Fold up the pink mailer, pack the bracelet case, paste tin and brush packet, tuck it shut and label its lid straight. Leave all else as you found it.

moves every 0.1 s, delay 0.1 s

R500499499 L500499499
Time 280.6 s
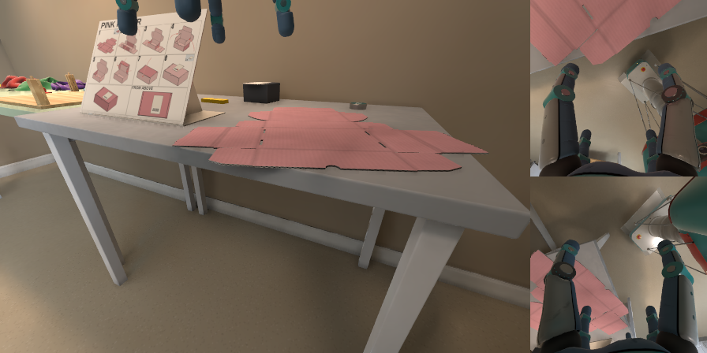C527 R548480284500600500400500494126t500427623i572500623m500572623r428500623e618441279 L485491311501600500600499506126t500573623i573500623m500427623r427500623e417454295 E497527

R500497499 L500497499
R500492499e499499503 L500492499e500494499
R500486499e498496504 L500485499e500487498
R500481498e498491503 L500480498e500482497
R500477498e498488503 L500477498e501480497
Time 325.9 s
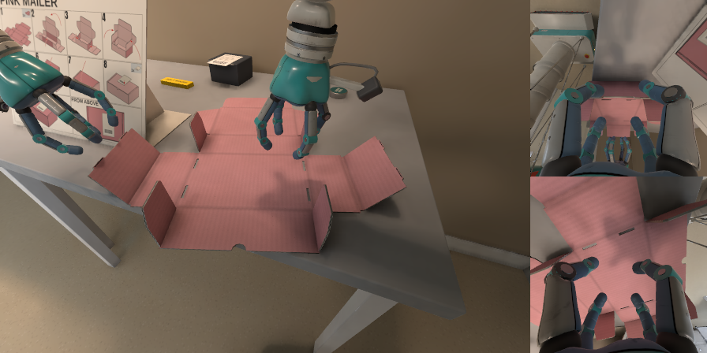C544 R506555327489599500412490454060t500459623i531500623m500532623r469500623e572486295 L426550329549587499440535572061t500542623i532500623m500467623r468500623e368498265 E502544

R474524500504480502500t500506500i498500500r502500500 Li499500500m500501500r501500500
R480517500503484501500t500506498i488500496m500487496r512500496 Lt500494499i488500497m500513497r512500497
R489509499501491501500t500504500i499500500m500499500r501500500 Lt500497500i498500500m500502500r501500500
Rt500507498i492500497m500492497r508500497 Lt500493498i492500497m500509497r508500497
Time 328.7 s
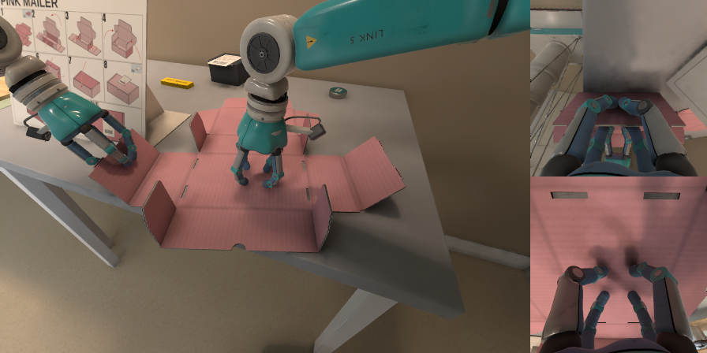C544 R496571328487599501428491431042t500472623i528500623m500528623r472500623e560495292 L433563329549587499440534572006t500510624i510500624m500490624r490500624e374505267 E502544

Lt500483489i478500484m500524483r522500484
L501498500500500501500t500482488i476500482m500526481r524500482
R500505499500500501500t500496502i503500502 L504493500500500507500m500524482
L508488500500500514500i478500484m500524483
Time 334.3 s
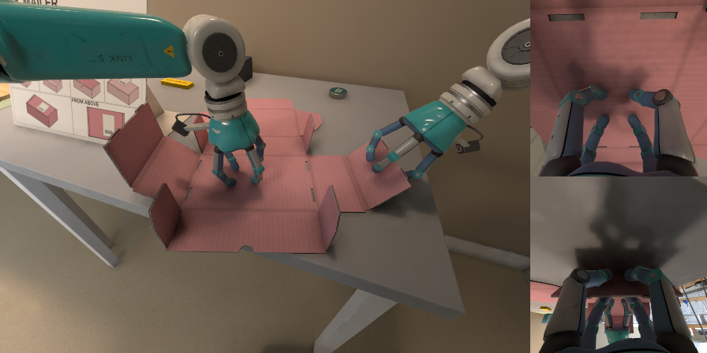C544 R553566326447585501438463431027t500480623i520500623m500520623r479500623e620495271 L489570328514599500432510572043t500528623i528500623m500472623r472500623e420506292 E502544

R501499500t500505500i495500500m500495500r504500500
Rt500505500i495500500m500494500r505500500
Rt500505500i495500500m500494500r505500500
Rt500505500i495500500m500494500r505500500
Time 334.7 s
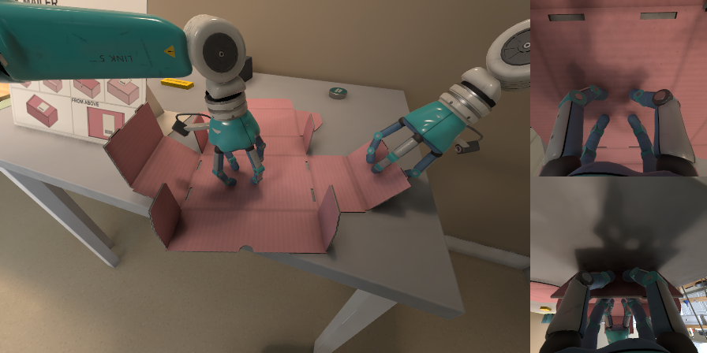C544 R553566326447585501438463431016t500485623i516500623m500515624r483500623e620495271 L489570328514599500432510572043t500528623i528500623m500472623r472500623e420506292 E502544

Rt500505500i495500500m500494499r505500500
Rt500505500i494500500m500494499r505500500
Rt500505500i494500500m500494500r505500500 Lt500501500
Rt500500499i494500500m500499500r505500500 Li501500501
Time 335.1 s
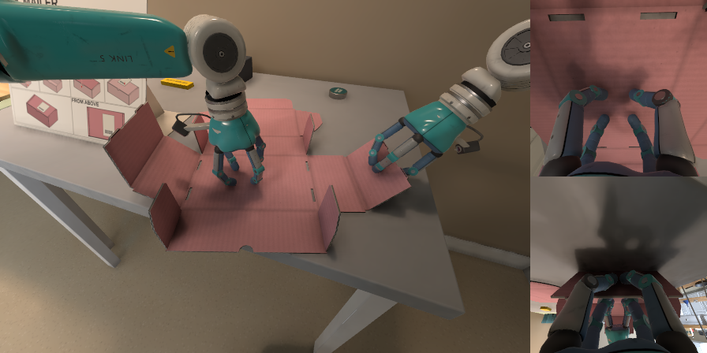C544 R553566326448585501438463431007t500490624i511500624m500510624r488500623e620495271 L489570328513599500432509572043t500528623i528500623m500472623r472500623e420506292 E502544

Rt500499499i499500499r506500500
Rt500506497i492500495m500491495r506500496
Rt500514493i482500489m500481489r515500490 Lt500502501
Rt500519489i474500482m500473482r522500483
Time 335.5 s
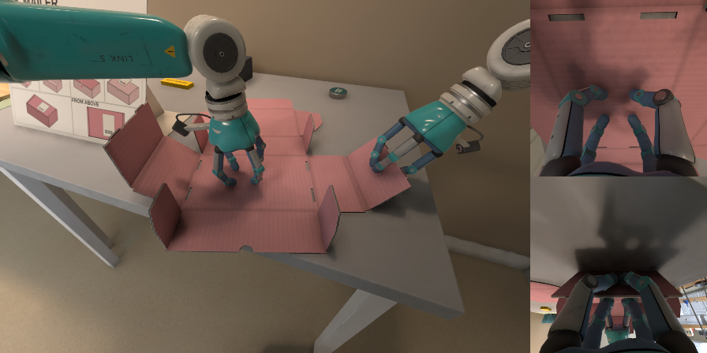C544 R553566326447585501438463431005t500491623i509500624m500509624r491500624e620495271 L489570328514599499432510572043t500528623i528500623m500472623r472500623e420506292 E502544

R499498500500500499500t500519489i473500481m500473481r524500483
R496494499500500493500t500518489i475500482
R494490499500500485500t500517489r524500483
R491486499500500482500 Lt500502501
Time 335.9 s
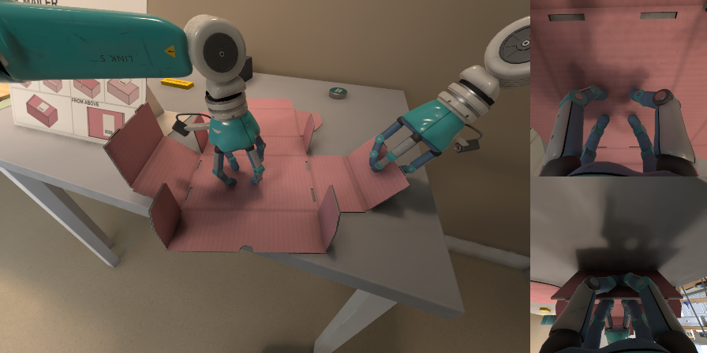C544 R552565326453588501436467431002t500493623i507500623m500508624r492500623e618491274 L489570328514599499432510573043t500528623i528500623m500472623r472500623e420506292 E502544

R489484499500500481500
R487480500500500481500
R483477500500500482500
R479475500500500483500 Li502500501
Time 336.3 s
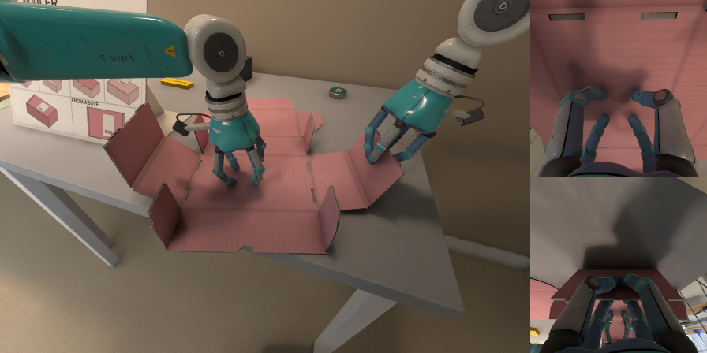C544 R547558326479598501429486431002t500493623i507500623m500508623r492500623e610482283 L489570328514599499432510573043t500528623i528500623m500472623r472500623e420506292 E502544

R476475499500500484500
R473476499500500485500
R470479499499500487500
R467484499499500490500
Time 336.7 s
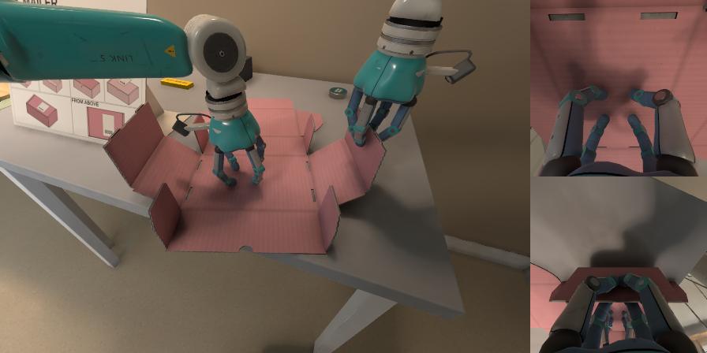C544 R537548326503600501428503431001t500493623i508500623m500508623r492500623e594475292 L489570328514599499432510572043t500528623i528500623m500472623r472500623e420506292 E502544

R466490498500500491500 Lt500503502i502500502
R467493498500500493500
R471496498500500495500
R482499498499500497500 Lt500503501
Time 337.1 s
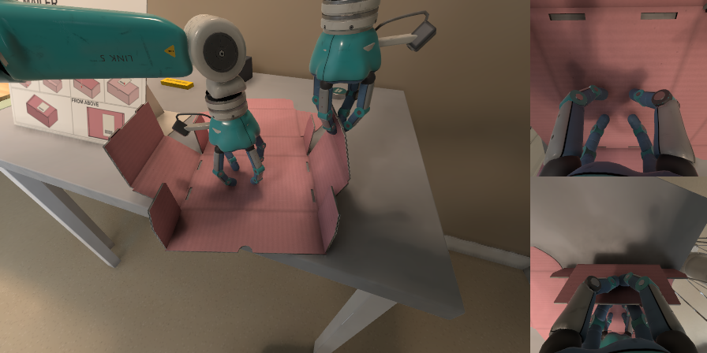C544 R524543327516599501429513431001t500494622i508500623m500508624r492500623e577473297 L489570328514599500432510572043t500528624i528500624m500472623r472500623e420505292 E502544

R495501498499500500500
R508503498500500505500t500515490m500473480r524501482
R518504498500500508500 Li502500501
R525506498499500511500
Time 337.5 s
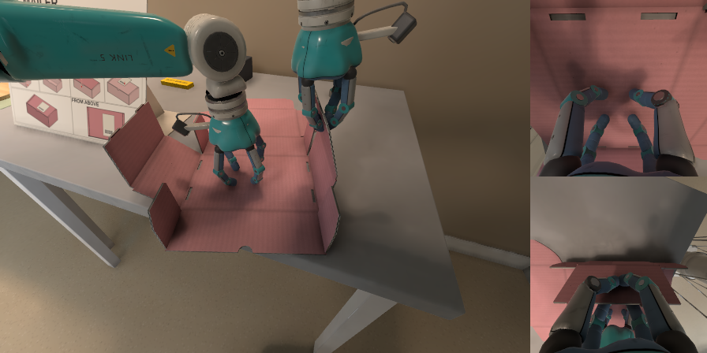C544 R524543327516599502429513431001t500493622i508500623m500508624r492500623e581473296 L489570328514599499432510572043t500528624i528500624m500472623r472500623e420505292 E502544

R527508499499500513500
R527510499500500514500 Lt500504500i503500500
R526511499500500514500t500512493i481501488m500479486r519501487
R524503500500500513500t500504498i493500496m500492496r507500496
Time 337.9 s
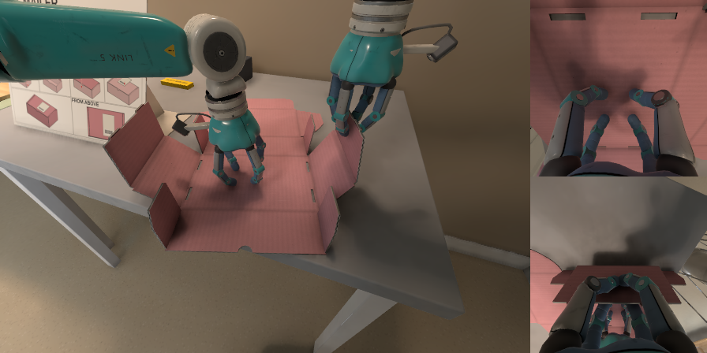C544 R535546326499600501428500431001t500493622i508500623m500508624r492500623e599477290 L489570328514599499432510573043t500528623i529500623m500472623r472500623e420506292 E502544

R521491500500500512500t500499500i501500500m500501500r499500500
R515473500500500508500t500498499i502500500m500502500r498500500 L499497499
R507461498500500505500t500498499i503500500m500503500r497500500e517479492 L499491499
R488463489t500497499i504500499m500503499r496500499 L499485499
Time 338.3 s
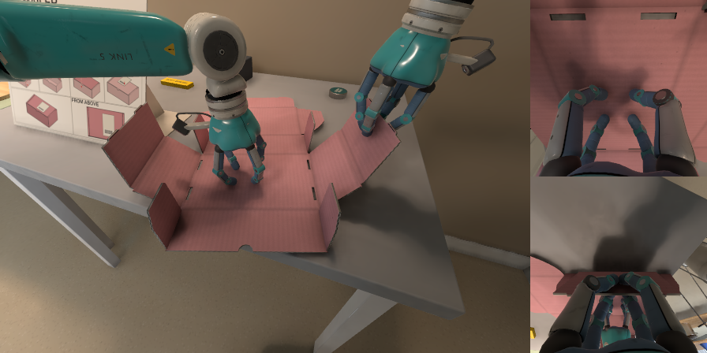C544 R542540326484599501429489431007t500490623i510500624m500511625r489500623e609473285 L489569327514599499432510573044t500529623i529500623m500472623r472500623e419505292 E502544

R470475478501498500500t500488500i513500499m500513498r488500499 L498480500t500502501i501500501
R465491469503487499500t500481500i518500500m500519499r482500500 L491472507t500498500i499500500
R470502467507475498500t500485500m500516499r485500500 L482466516500501500500i498500500
R481508474510464497500m500509500 L476462522501506500500t500497499
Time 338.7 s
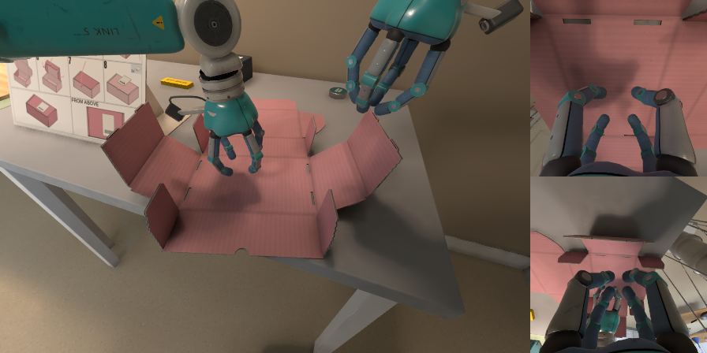C544 R531533316484599502438492422033t500476623i522500623m500523623r477500623e605470288 L486560330514599499432510573046t500531624i531500624m500472623r472500623e416499295 E502544

R489508483512456495500i504500500r496500500 L473463523502514501500
R495508489512452494500 L475472522503529502500
R497507491511452493500e495495503 L478484520504541504500
R498508492511452492500e492493504 L481493517504547504500
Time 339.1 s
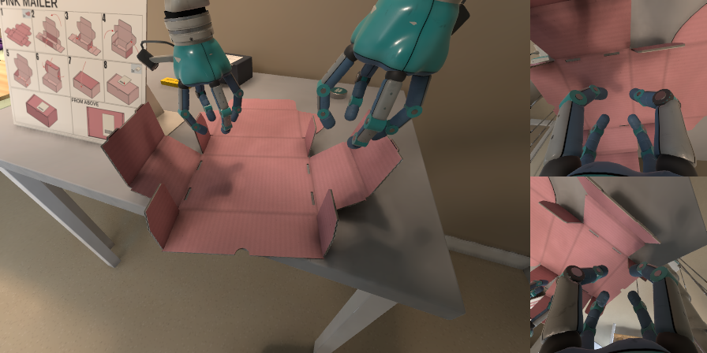C544 R527536310488599510499510400043t500472623i529500623m500528623r471500623e602470289 L475547340512599499457506590043t500529623i529500624m500472623r472500623e411490297 E502544

R498508492511452491500 L483497514504549504500
R497507492510453491500 L484499513503549504500
R497507492510453490500 L485499513502549504500
R498508492509452488500 L485499513502549504500
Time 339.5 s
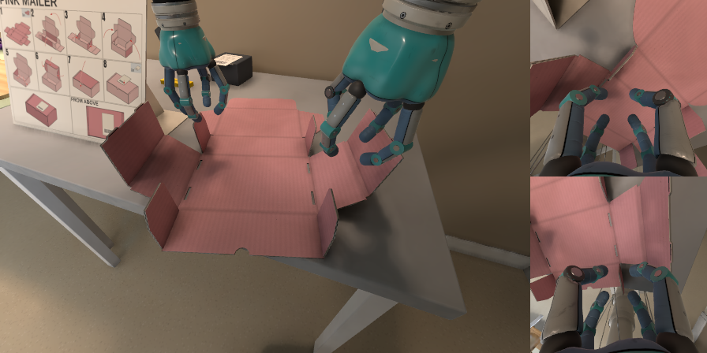C544 R525540307491598517565519427043t500472623i529500623m500528623r471500623e598467291 L468546346505600499527499596043t500529623i529500624m500472623r472500623e412485298 E502544

R498508492509453487500e487490505 L486499512501545504500e501496500
R498507492509453487500e485488506 L491498507500528503500e504497501
R498507491508453486500 L497499501500510501500
R498507492507453484500
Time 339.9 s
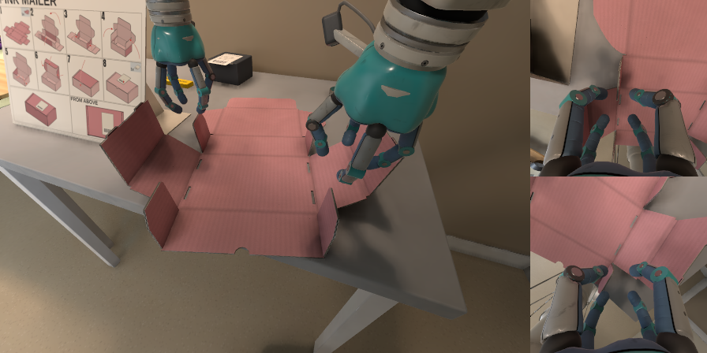C544 R525544304495597525599508490043t500472623i529500623m500528623r471500623e592463293 L463546350500600499571500570043t500529623i529500624m500472623r472500623e413484299 E502544

R497508492506454483500
R497508492506454483500
R498507492505457484500e476489504
R499503495503473489500
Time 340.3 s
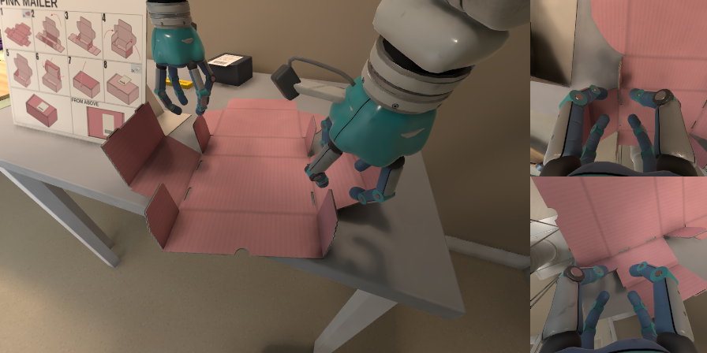C544 R524548301500595532582482554043t500472623i529500623m500528623r471500623e583459295 L463547350500600500571500570043t500529623i529500624m500472623r472500623e413484299 E502544

R500500498
R500499499500499500500
hold
R500500499501500500500t500503500i496500500m500496500r503500500 L500500499t500497500i495500499m500504500r504500500
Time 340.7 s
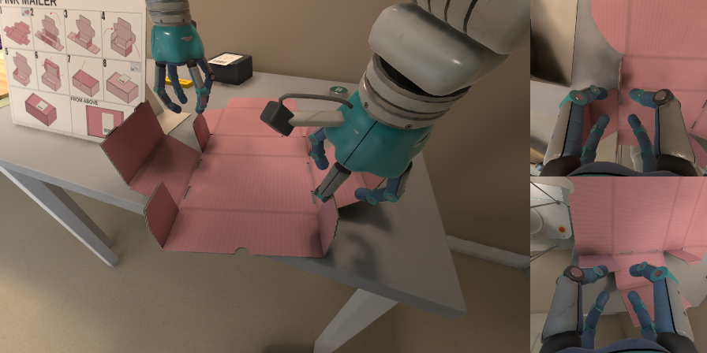C544 R523548301500594534571476566043t500472623i529500623m500528623r471500623e582457296 L463546350500600500571500570043t500529623i529500624m500472623r472500623e413484299 E502544

R499506499504500499500i495500500r504500500 L498506500497500500500t500496500r505500500
R499514499506501499500t500504500m500496500 L496514501494500500500t500496500i495500500
R499519500505501499500t500501500i498500499r502500500 L497519501495500500500i496500499m500504499r504500499
R499519500t500506499i491500497m500491497r508500498 L499519500497500500500t500493498i489500496m500511496r511500496
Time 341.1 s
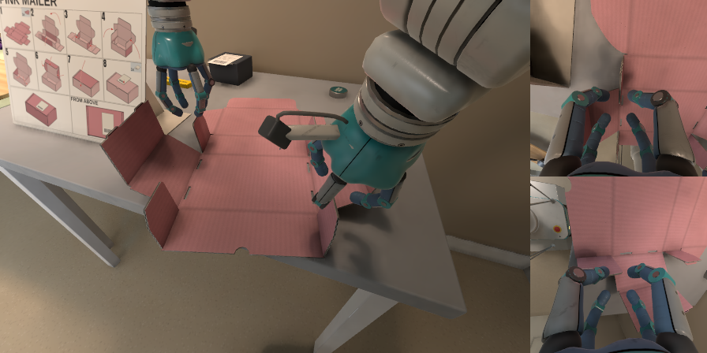C544 R523552301502592539571471565036t500475623i524500623m500525623r475500623e579463296 L462550351500600494571504570036t500525623i525500623m500475623r476500623e416487299 E502544

R498518499501500500500t500501500i497500499m500497499r502500500 L501518499t500498499i497500499m500503499r504500499
R499516499t500506498i490500497m500490497r509500497 L501516499t500494498i492500497m500507497r508500497
R500509499t500498501i504500502m500504502r498500501 L501510499t500503501i505500502m500495502r494500502
R500502499 Lr494500502
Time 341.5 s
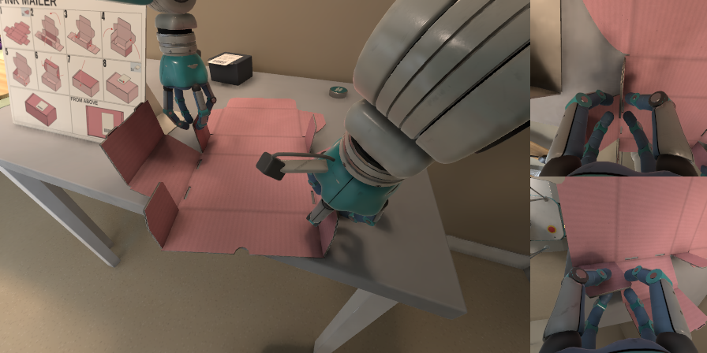C544 R523560301502591541571470564026t500479622i518500621m500518621r480500621e577469297 L462558351500600492571505570025t500520621i518500621m500482620r483500621e420490299 E502544

Rm500506502 Lt500504502
Rt500503501i497500501m500497501r502500501 Lt500498501i498500501m500501501r502500501
L500498499t500496501m500503501
Rt500505500m500495500r504500500 Lt500495500r505500500
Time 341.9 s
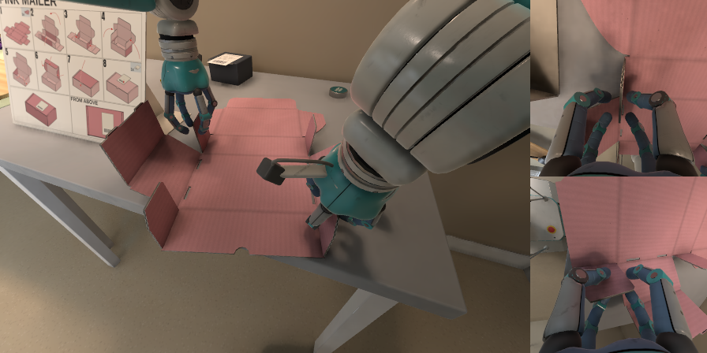C544 R523560301502591541571470564030t500478623i522500624m500521623r478500623e577469297 L462559351500600493571505570031t500522623i522500623m500478623r478500623e420490299 E502544

Rt500506500i494500500m500494500r505500500 Lt500495500i495500500m500504500r505500500
Rt500506500i494500500m500494500r505500500 Lt500494500i495500500m500505500r505500500
Rt500505500i494500500m500494500r505500500 Lt500495500m500505500r505500500
Rt500506500i494500500m500494500r505500500 Lt500495500i495500500m500505500r505500500
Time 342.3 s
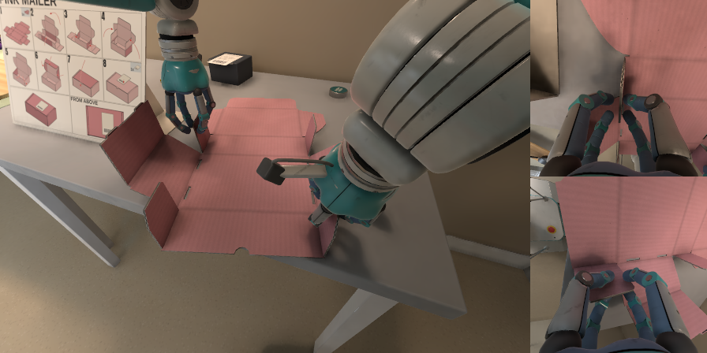C544 R523560301502591541571470564017t500485623i515500624m500515624r483500623e577469297 L462559351500600493571505570020t500516623i516500623m500483623r484500623e419490298 E502544

Rt500506500i494500500m500494500r505500500 Lt500494500i495500500m500505500r505500500
Rt500506500i494500500m500494500r505500500 Lt500495500i495500500m500505500r505500500
Rt500501499i493500499m500498499r505500500 Lt500494500i495500500m500506500r506500500
Ri493500499r505500500 Lt500494500i495500500m500506500r506500500
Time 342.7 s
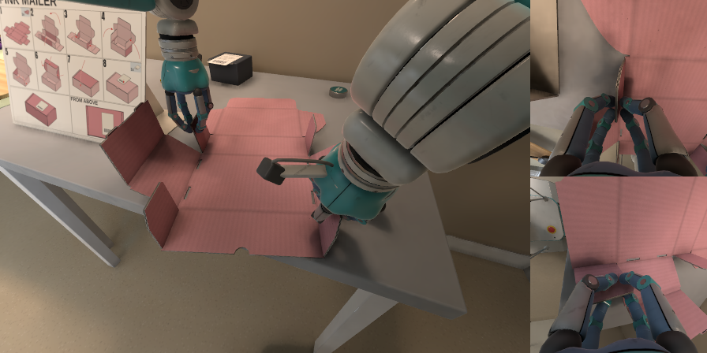C544 R523560301502591541571470564008t500490624i509500624m500511625r489500623e577469297 L462559351500600493571505570009t500510624i512500623m500487624r489500624e419490299 E502544

Ri498500499r506500500 Lt500500499i499500499m500501499r506500499
Rt500504499i494500497m500493497r504500498 Lt500497498i497500498m500504498r503500498
Rt500510495i486500491m500484492r512500492 Lt500491495i489500494m500512493r510500494
Rt500515492i478500485m500478486r518500486 Lt500486492i482500489m500519489r517500489
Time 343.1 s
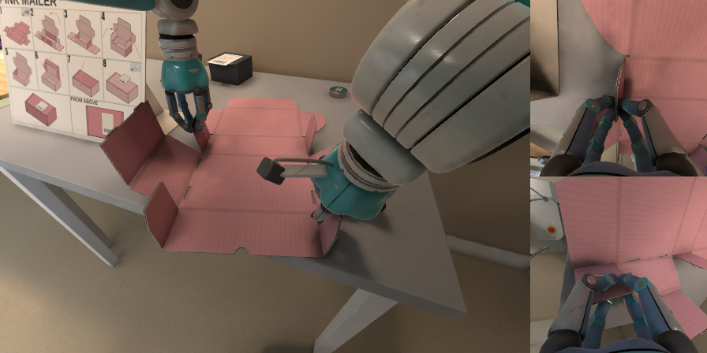C544 R523560301502591541571470564008t500490623i508500624m500511624r491500624e577469297 L462559351500600493571505570007t500509624i511500623m500489624r492500624e419490298 E502544

Rt500515491i476500484m500477485r520500486 Lt500483490i478500486m500523485r521500485
R499499499i477500484 Lm500522486r521500486
R499500499t500513492m500478486 L501500499
R499501499 L502501499t500485491i480500487
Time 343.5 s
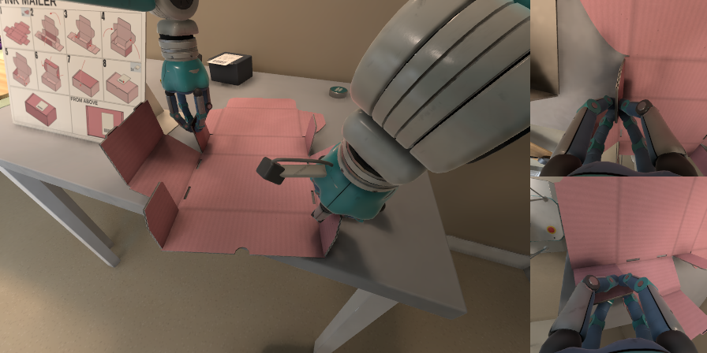C544 R522560301502591541571470564004t500492622i507500623m500509623r492500622e577469297 L463559351500600493571505570003t500507623i508500623m500491623r493500623e420490298 E502544

R499502499 L503502499
R499503499499500500500 L503503499502500501500
R499503503493500500500 L501503496507500501500
R500501507486500500500 L500502492513500500500
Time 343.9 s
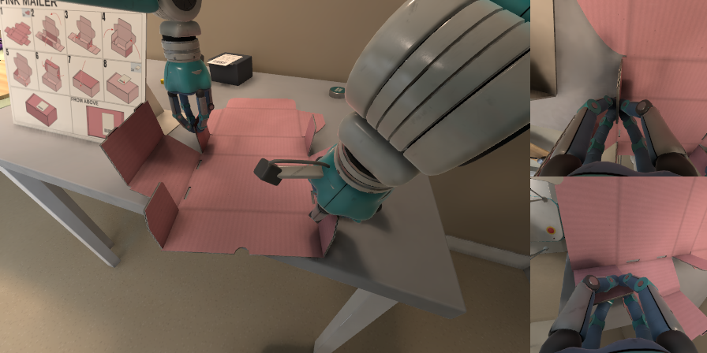C544 R522561302502592540571471564003t500492622i507500623m500509623r493500622e577469297 L464559351500600495571504570002t500507623i508500622m500491623r493500623e418490299 E502544

R501500511483500500500 L499502488516500499500
R502501513481500500500 L499502486518500499500
R502501515481500500500 L499503485518500499500
R501502515481500501500t500512493m501480487 L499503485518500499500m500519488
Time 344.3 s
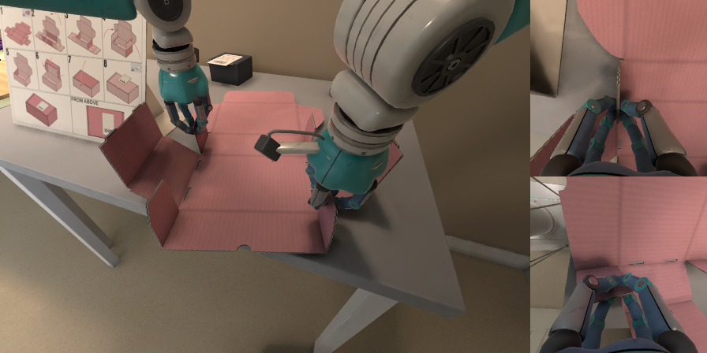C544 R522560305501599515571488570002t500492622i507500623m500508623r492500622e580465297 L463558347501598520571485569002t500507623i508500622m500492622r493500623e405490295 E502544

R501503516481501501500 L500504485517501499500
R501504516482501501500e497512500 L500505485514501499500
R501506515488500501500 L501507484508500499500
R501508514494500500500 L501509484502500500500
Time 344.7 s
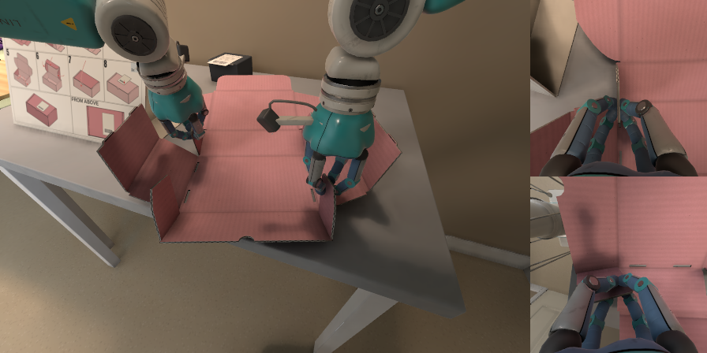C544 R522561310500599489571508570002t500493622i507500623m500508623r492500622e580469297 L463559343502591542571469563002t500507623i508500623m500492622r493500623e398493292 E502544

R501510513 L500512482
R501513514 L500516482
R501515514 L499519483m500520487
R501516512 L499521485
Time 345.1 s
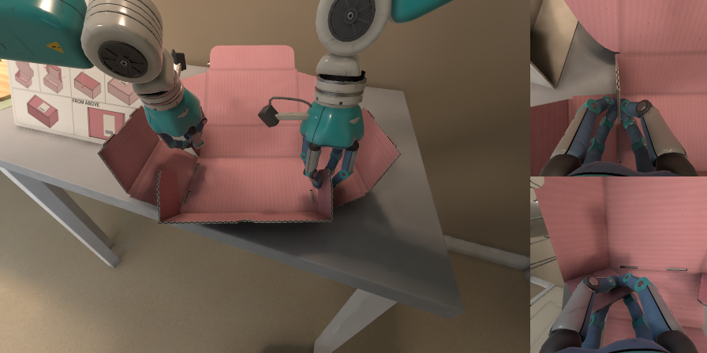C544 R522563316500599486571510570002t500493622i507500623m500508623r492500622e577473297 L463561338502590544571468563001t500507623i509500623m500492622r493500623e397495291 E502544

R501517510 L499522487
R500517509 L499523489
R500517507 L499522492
R501516506m501480487 L499520495
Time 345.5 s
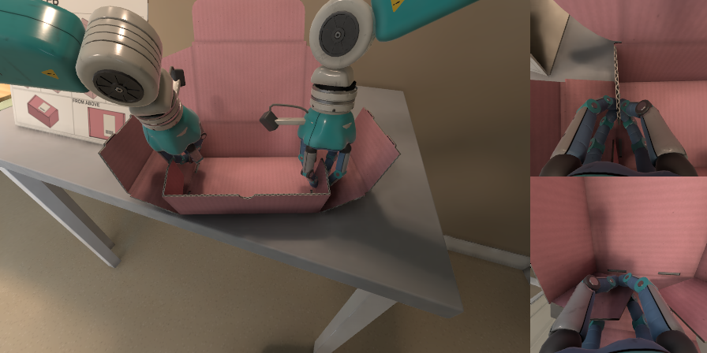C544 R522568320500599486571510570002t500493622i507500623m500508623r492500622e575478297 L463566332502590543571468563001t500507623i509500622m500492622r493500623e396498289 E502544

R501512504m501480487 L499516497
R501508502m501480487 L499511499
R500507502m501480487
R501507502m501480488 L500507500
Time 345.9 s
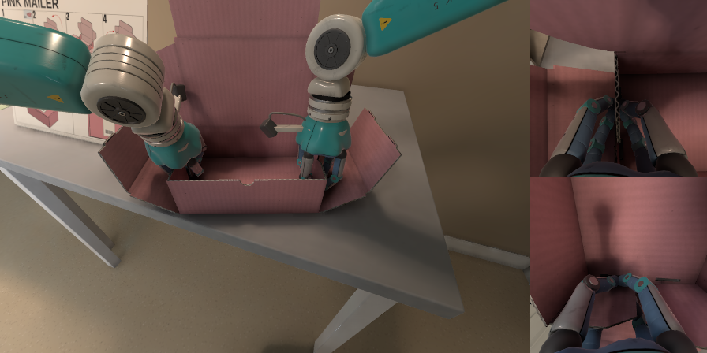C544 R522571321500599486571510570002t500493622i507500623m500508623r492500622e574480296 L463570331502590543571468563001t500507623i508500622m500492622r493500623e396500288 E502544

Rm501480488 L500507500
Rm502480488
Ri477500484m502480487
Rm502480487
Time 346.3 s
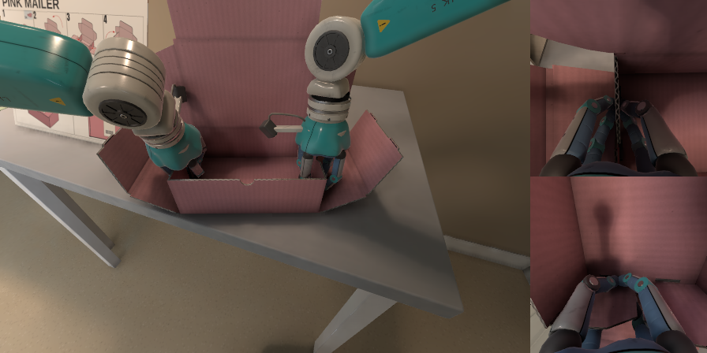C544 R522571321500599486571510570002t500493622i507500623m500508623r492500622e574480296 L463570331502590543571468563001t500507623i508500622m500492622r493500623e396500288 E502544

Rt501511494m502480487 L499506500499500500500
Rm502480487 L499507500503500500500
Rt500508496i482500489m501485491r515500491 L500509500507501500500
Rt500503498i493500496m500495497r505500497 L500510499509501500500
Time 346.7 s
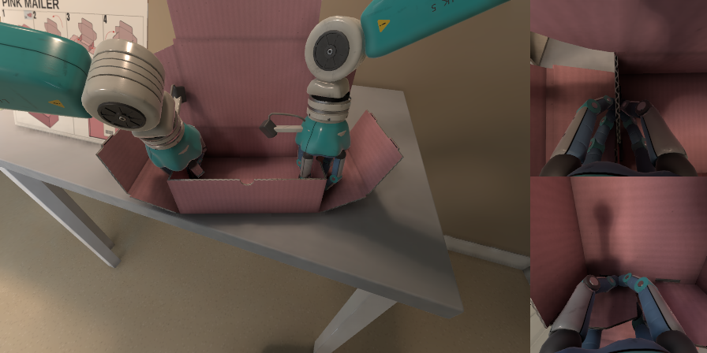C544 R522571321500599486571510570002t500493622i507500623m500508623r492500622e574480297 L463570331502588547571465562001t500507623i508500622m500492622r493500623e396502287 E502544

R501505502t500499500i501500500m500501500r499500500 L499510499508500500500
R501498501t500498500i502500500m500502500r498500500 L498510500505500500500
R501487500t500497500i503500500m500504500r497500500
R501474499t500496500i504500500m500504500r496500500
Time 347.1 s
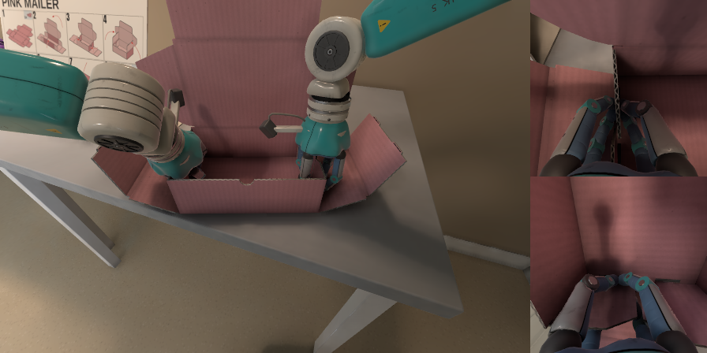C544 R523570321500599486571510570006t500490623i509500624m500510623r490500622e575478297 L463570331501583556570459559001t500507623i509500623m500492622r493500623e396504286 E502544

R500465499t500492500i510500499m500508500r491500501
R500462498t500492500i508500499m500508500r493500501
R501460499501500501500t500496501i505500500m500504500r496500501
R508456506508500505500t500491500i510500500m500510500r491500500
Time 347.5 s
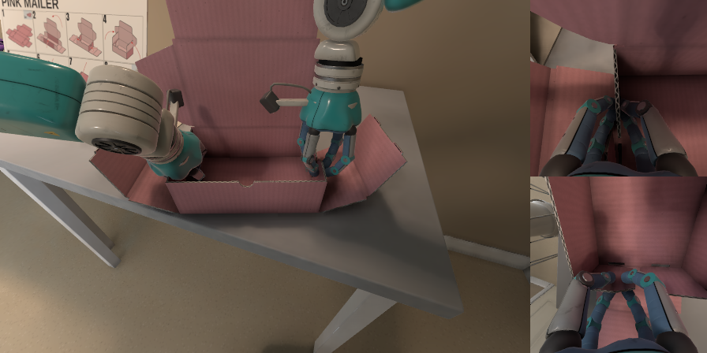C544 R523556320500599487571509570022t500482623i517500623m500517623r483500623e579467297 L463570331502583556570459558001t500507623i509500623m500492622r493500623e395504286 E502544

R517452512515501509500t500484500i517500500m500516500r483500500
R526451515518501512500t500477500i524500500m500524500r476500500
R534457514517500513500t500476500i526500500m500525500r474500500e555470474
R545474510512500513500e558484468
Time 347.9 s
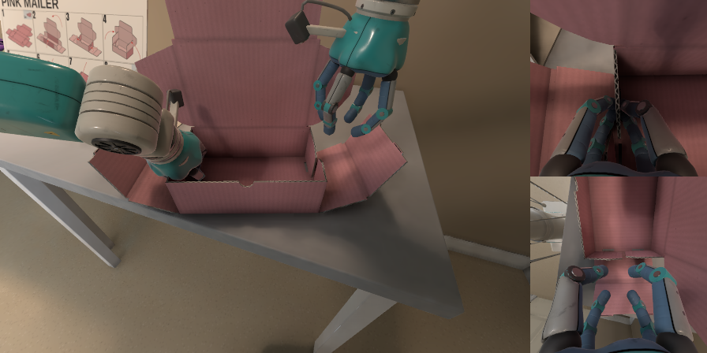C544 R531536325486599509571504571057t500464623i534500623m500534623r466500623e600453289 L463570331502583556570459558001t500507623i509500623m500492622r493500623e395504286 E502544

R555492506506499513500
R558504504502498513500i504500500
R555511503500498513500
R540524503500498513500
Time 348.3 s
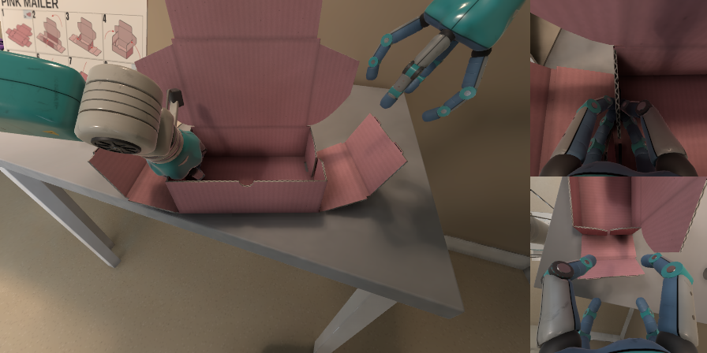C544 R554533327467593517568511572082t500452623i548500623m500548623r452500623e623456273 L463570331502583556570459558001t500507623i509500623m500492622r493500623e395504286 E502544

R523537503500499514500m500501500
R507546502500499513500
R497547501500499512500
R492540501500499510500e495536503
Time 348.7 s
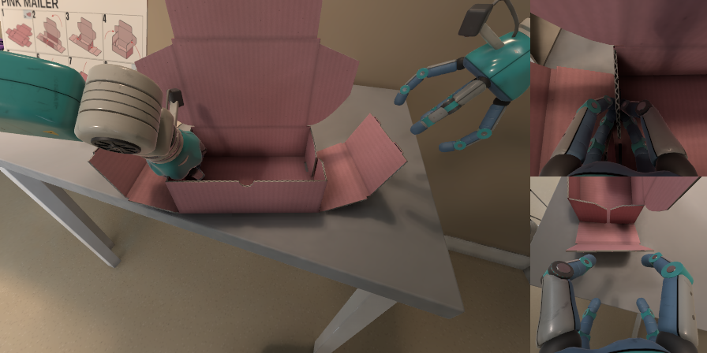C544 R562549328449584516563524574083t500452623i549500623m500548623r452500623e628473269 L463570331502583556570459558001t500507623i509500623m500492622r493500623e395504286 E502544

R494530501500499507500e496527500
R496515501
R498505500500500501500
hold
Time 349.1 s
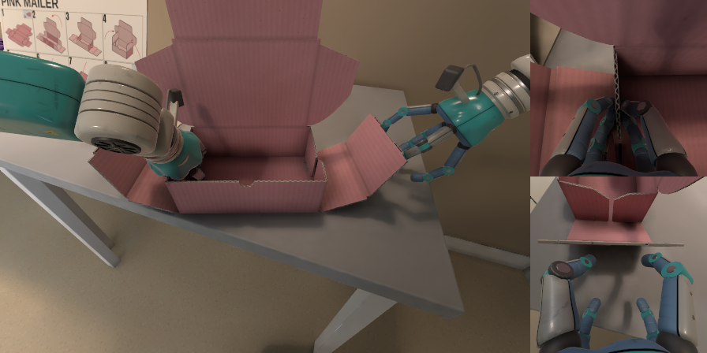C544 R560560328442580515560530574083t500452623i548500623m500548623r452500623e626480269 L463570331502583556570459558001t500507623i509500623m500492622r493500623e395504286 E502544

R500499501
R499499501
R491499501500500501500
R482499500500500502500
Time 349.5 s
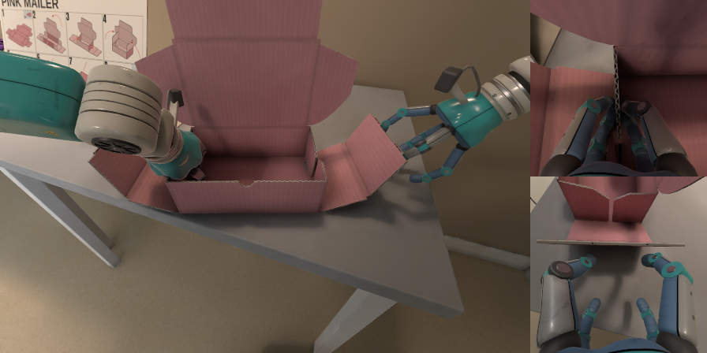C544 R559560328441579516560530574083t500452623i548500623m500548623r452500623e626480270 L463570331502583556570459558001t500507623i509500623m500492622r493500623e395504286 E502544

R476499500500500503500
R474499500500499504500
R470496499500499505500
R468493499500500506500
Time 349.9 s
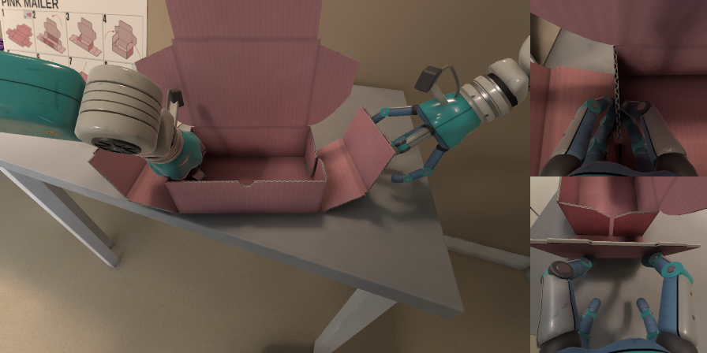C544 R549559327437576515558533575083t500452623i548500623m500548623r452500623e623483273 L463570331502583556570459558001t500507623i509500623m500492622r493500623e395504286 E502544

R467490499500500506500
R464490499500500505500t500494501
R467492498t500495501i503500500
R472493498e484492516
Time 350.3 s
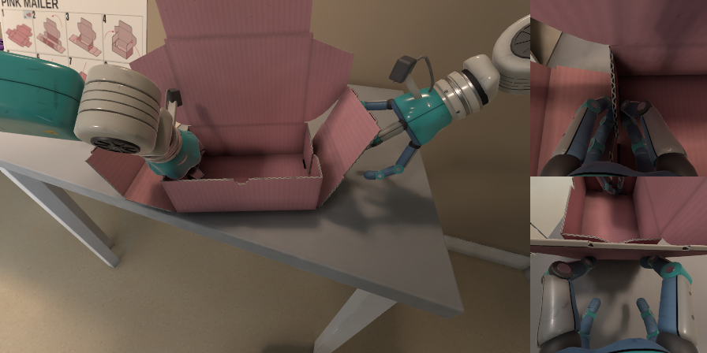C544 R536556327431571515555537575083t500452623i546500623m500548623r452500623e619483277 L463570331501583556570459559000t500506623i509500623m500492622r493500623e395504286 E502544

R471497498500500498500t500499500i504500500e479487520
R468500498500500496500e472480525
R469502498501500494500
R473505499501501492500t500497501i501500500m500499500r501500500 L504510497499502501500
